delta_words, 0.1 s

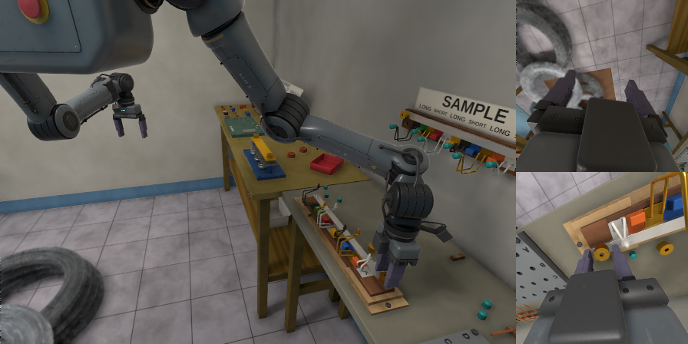R 306 511 461, 0 100 -1, -5 1 100, 38. L -525 385 1087, 0 100 0, 99 0 -15, 94. Base. Camera 1387, 0 46 89, 100 0 0

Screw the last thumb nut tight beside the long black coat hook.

R left 1 up 1 ccw 29 L left 1 B500500500
